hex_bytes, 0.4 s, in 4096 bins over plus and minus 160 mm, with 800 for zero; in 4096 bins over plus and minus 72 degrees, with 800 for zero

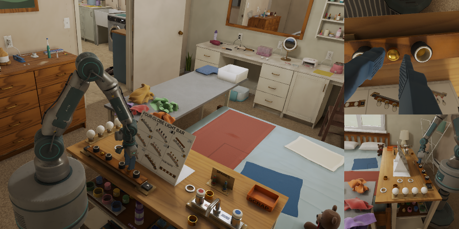R -173 970 1235, -5 99 9, -52 -10 85, 30. Base. Camera 1863, 3 46 89, 100 -7 0

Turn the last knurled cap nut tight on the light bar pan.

8867C37FC7FF88E293A9F800800800
